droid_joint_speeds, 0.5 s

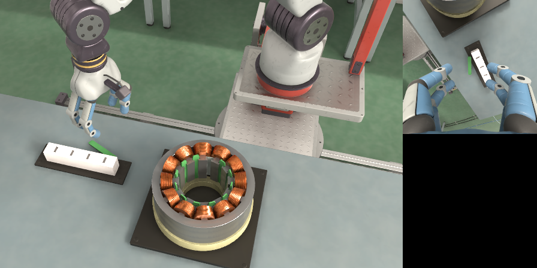R joints 43 20 102 0 57 -18, 677 -363 166, 1 -1 -100, 91 -42 1, 64, tips 18 -40 146, 18 40 146, -18 40 146, -18 -40 147. Torso joints 380. Base. Camera 1202 -41 856, -60 -13 -79, -23 97 1

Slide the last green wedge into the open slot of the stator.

[0.14, 0.05, -0.05, 0.02, 0.01, -0.18, 0.49, 0.000, 0.000, 0.000, 0.000, 0.000, 0.000, 0.000, 0.000, 0.000, 0.000, 0.000, 0.000, 0.000, 0.000, 0.000, 0.000]
